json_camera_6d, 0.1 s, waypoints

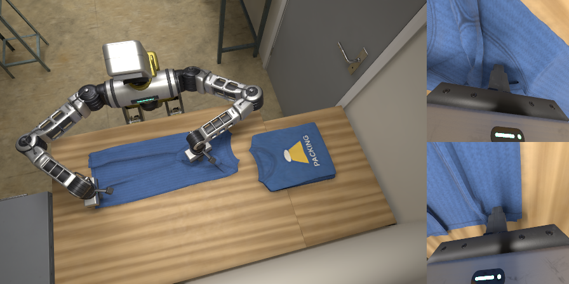R -492 236 1188, -3 35 94, 23 91 -33, 0. L -61 77 1263, 4 41 91, -83 52 -20, 0. Base. Camera 1223, 3 -38 -93
{"right": {"position": [-0.492, 0.236, 1.188], "rotation": [0.972, -0.208, 0.112, 0.234, 0.914, -0.331], "gripper": 0.000}, "left": {"position": [-0.061, 0.077, 1.263], "rotation": [0.556, 0.750, -0.358, -0.830, 0.521, -0.199], "gripper": 0.000}, "base": [0.000, 0.000, 0.000]}

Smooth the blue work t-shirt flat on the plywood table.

{"right": {"position": [-0.492, 0.237, 1.189], "rotation": [0.972, -0.208, 0.111, 0.234, 0.914, -0.332], "gripper": 0.000}, "left": {"position": [-0.061, 0.078, 1.265], "rotation": [0.557, 0.749, -0.358, -0.830, 0.521, -0.200], "gripper": 0.000}, "base": [0.000, 0.000, 0.000]}
